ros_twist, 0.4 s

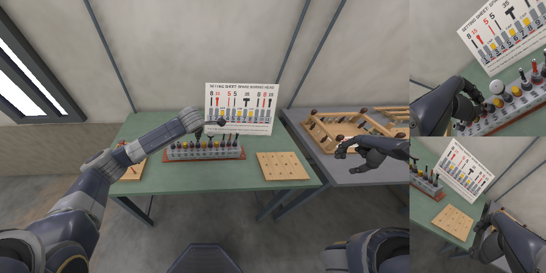R 348 -443 257, 0 1 -100, 100 0 0, 36, tips 15 21 125, 24 72 126, 7 72 125, -10 40 66, -21 40 59. L 567 29 150, 6 0 -100, -100 -4 -6, 2, tips 15 -37 124, 23 -53 125, 7 -55 125, -10 -41 60, -21 -40 55. Base. Head 0 46. Camera 114 -2 616, 70 0 -72, 0 -100 0

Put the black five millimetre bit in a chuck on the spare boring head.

right_twist: {linear: {x: 0.000, y: 0.000, z: 0.000}, angular: {x: 0.00, y: 0.00, z: 0.00}}
right_gripper: {position: 0.036}
right_thumb: {thumb_x: 0.000, thumb_y: 0.000, thumb_z: 0.000}
right_index: {index_x: 0.000, index_y: 0.000, index_z: 0.000}
right_middle: {middle_x: 0.000, middle_y: 0.000, middle_z: 0.000}
right_ring: {ring_x: 0.000, ring_y: 0.000, ring_z: 0.000}
right_little: {little_x: 0.000, little_y: 0.000, little_z: 0.000}
left_twist: {linear: {x: 0.002, y: -0.001, z: -0.031}, angular: {x: 0.00, y: 0.00, z: 0.00}}
left_gripper: {position: 0.000}
left_thumb: {thumb_x: 0.000, thumb_y: 0.000, thumb_z: 0.000}
left_index: {index_x: 0.000, index_y: 0.000, index_z: 0.000}
left_middle: {middle_x: 0.000, middle_y: 0.000, middle_z: 0.000}
left_ring: {ring_x: 0.000, ring_y: 0.000, ring_z: 0.000}
left_little: {little_x: 0.000, little_y: 0.000, little_z: 0.000}
cmd_vel: {linear: {x: 0.000, y: 0.000}, angular: {z: 0.000}}
head: {pan: 0.00, tilt: 0.00}
